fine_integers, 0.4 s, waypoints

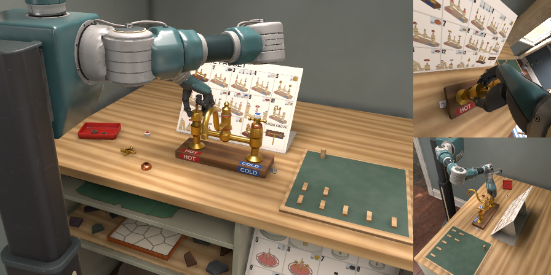R 496 -183 1016, -1 0 -100, 60 -80 0, 30, tips 15 23 124, 24 68 125, 6 68 125, -10 42 56, -22 42 51. Base. Camera -636 -498 1512, 87 22 -45, 25 -97 2
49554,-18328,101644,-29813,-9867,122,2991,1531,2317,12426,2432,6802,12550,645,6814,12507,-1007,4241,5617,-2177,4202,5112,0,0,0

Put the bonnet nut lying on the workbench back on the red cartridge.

49554,-18328,100644,-29846,-9656,168,1501,1628,4017,12030,2297,5885,12287,636,6064,12242,-1055,4194,5665,-2139,4201,5113,16,-2,-2
